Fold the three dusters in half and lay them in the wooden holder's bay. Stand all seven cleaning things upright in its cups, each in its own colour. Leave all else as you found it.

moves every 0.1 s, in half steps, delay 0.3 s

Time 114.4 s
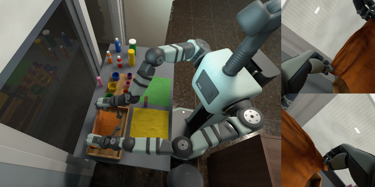C560 R438716349458591503410458508000t513538603i517550606m503546604r489542602e515634379 L432716304459591508589542483000t512466606i516456606m502458607r490462603e542667284

R534512494501500502500 L537512497501500502500
R535514495 L537512497499500503500e521518467
R534514496501500502500 L537514497499500503500e523522470
R534516496499500503500 L534516496501500502500
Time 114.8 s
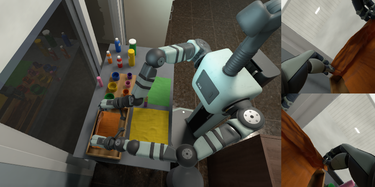C560 R444718348457590504410457508000t513538603i517550606m503546604r489542602e516634377 L438718303458590508589543483000t512466606i516456606m502458607r490462603e547669275

R532518498 L532518498501500502500
R530520499501500502500 L532520498501500502500
R529520497501500502500 L531520496
R529522497 L529522497501500502500
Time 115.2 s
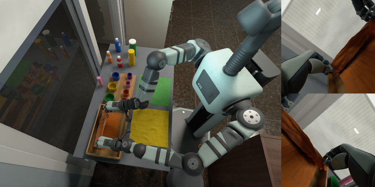C560 R451722347456590504411456508000t513538603i517550606m503546604r489542602e517636374 L445722302456590508588544483000t512466606i516456606m502458607r490462603e552672268

R528524498499500503500 L528522498
R525528498e493536497 L526526499499500503500
R523528499e487540506 L523528499
R518526502501500502500e492534503 L521528498
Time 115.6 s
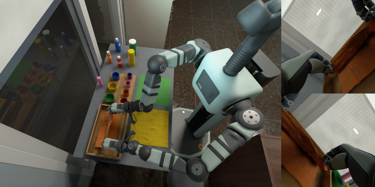C560 R457727346455589504411455507000t513538603i517550606m503546604r489542602e518640371 L451727301455589509587546484000t512466606i516456606m502458607r490462603e556675263

R517524500 L517524500
R514518500499500503500 L514516500501500502500
R512512499 L512512499
hold
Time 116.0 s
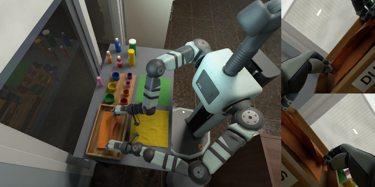C560 R461733345454589504412454507000t513538603i517550606m503546604r489542602e517647371 L455733300454589509587546483000t512466606i516456606m502458607r490462603e559678262

hold
hold
L502498503
hold
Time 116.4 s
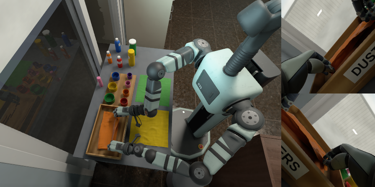C560 R462735345453588504412453507000t513538603i517550606m503546604r489542602e517648370 L456735300454588509587547484000t512466606i516456606m502458607r490462603e560679261

Rt501513494i499487495m501497499r500501500 Lt503475490i501515494m502508495r500499500
R504498502t501502498i500495497m500502500r500507501 Lt502489496i501504498m501499498r499493500
R505500504t500489501i500504499m500509501r500512501 L504498502t501506499i503492500m501488500r499485500
R507500503t500484502i501508500m500511501r500514500 L506498501498500501500t500514499i502489500m501486499r500485500
Rt499484502i500509501 L506498501t499516498i502486499m501487499r501491500
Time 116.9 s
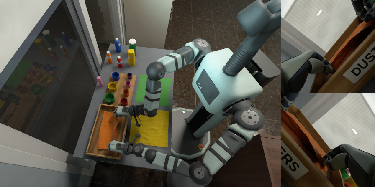C560 R462734345453588504412453507000t513537603i517550606m503547604r489544602e517648370 L456735300454588509587547484000t512465606i514455606m503457607r489460602e560679261

R506498501t499491501 L507498503t500510499i501492499m500493498r501492500
Ri500502500m500501500 Li501497500m500498499
R506498501r500501500 L507500503
R508496502 L509498503499500498500t500502501i500501500
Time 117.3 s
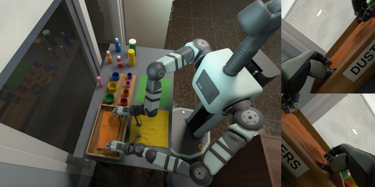C560 R463735345453588504412453507023t513522605i517557606m503558605r489557602e517649370 L457734300453588509586548483023t512478604i517442605m504442605r490445602e560679261

R513490501499502498500 L516494502
R519482499 L521486498499500498500
R526474499499500496500 L527474496499500496500t500502500
R528464498499500491500 L528464498499500491500
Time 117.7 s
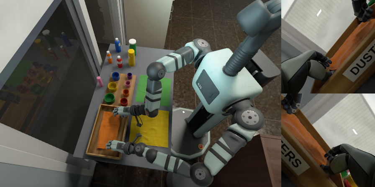C560 R464734345454589504412454508025t512520605i518558606m503558605r489558602e517648370 L458734300454589508587547483023t513478605i518442605m503442605r490442602e561679260

R522450500498500487500 L523452499498500487500t500504500e506470484
R517446500499500484500 L517444500497500485500
R516446499499500484500 L516442502497500485500t499500500
R521448498499500484500 L518444502497502485500t500499500
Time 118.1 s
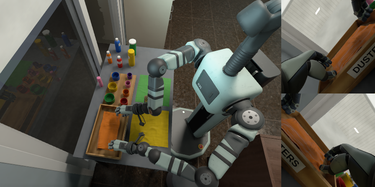C560 R469727344459591504409459508025t512520605i518558606m503558605r489558602e518639372 L463727299460591508590541483024t513479604i518443605m503442605r490442602e564673255

R525446498499500484500 L523446499497502485500
R529448497496500483500e516444523 L529448497496500483500
R532450498496500483500e521444520 L530450499496500483500
R532452498499500484500 L530452499496500483500
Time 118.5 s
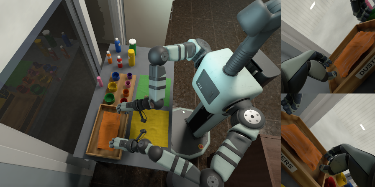C560 R474715344470595503405470508025t512520605i518558606m503558605r489558602e519626378 L467715299470595506593530481025t512480604i518443605m503442605r490442602e563664253

R529456497499500484500 L529456497497500485500
R523464499498500487500 L523462499497500488500
R517474500499500491500 L517472500498500489500
R510484500499500496500 L511482502
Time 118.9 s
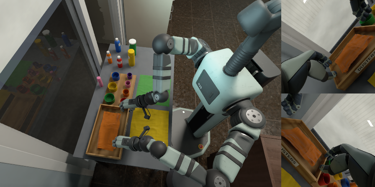C560 R480705343482598502402482508025t512520605i518558606m503558605r489558602e523615383 L474706298481598503596519481024t512479604i518443605m503442605r490442602e563655252

R506492501
hold
hold
hold
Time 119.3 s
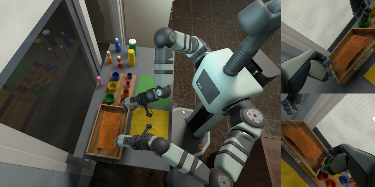C560 R483702342486599501401486508025t512520605i518558606m503558605r489558602e524612385 L477702297486599502597514481024t513479604i518443605m503442605r490442602e563652253

hold
hold
L501498504
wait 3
B497499499
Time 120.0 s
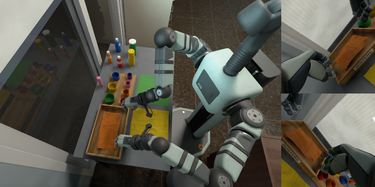C560 R483702342486599501401486508025t512520605i518558606m503558605r489558602e524612385 L477702298486599502597514481024t512479604i518443605m503442605r490442602e563652253

B488494495
L505496504 B474488490
B461483485
B452479481
B448476479
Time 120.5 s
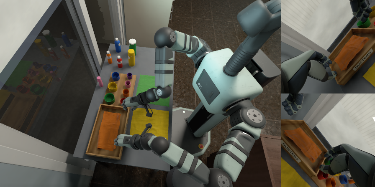C560 R484702345486599502401486509025t512520605i518558606m503558605r489558602e528612390 L478703300486599503597514480024t512479604i518443605m503442605r490442602e566651257

B448476479
B453479481
B463484485
B475489490
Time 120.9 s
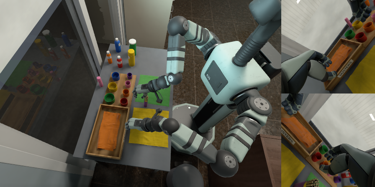C560 R502701369486599502402486515025t512520605i518558606m503558605r489558602e548612411 L493701325486599503596515475024t513479604i518443605m503442605r490442602e577651276

B488495495
B491500495
B482502488
L506496501500500500500 B466503478
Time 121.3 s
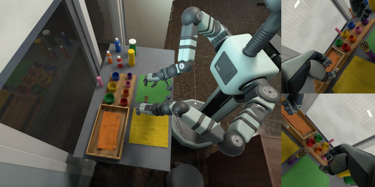C560 R514701383486599502403486519025t512520605i518558606m503558605r489558602e559613421 L503701340486599504595515471024t513479604i518443605m503442605r490442602e584652286

L517486508 B453504469
B444505464
B440505462
B441505462
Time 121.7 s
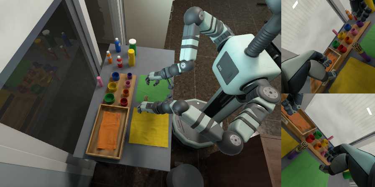C560 R521703389487599504404487523025t512520605i518558606m503558605r489558602e574612427 L508703346487599505593514467024t513479604i518443605m503442605r490442602e591651290

B447505465
B457504471
B468502479
L498500501 B483501489
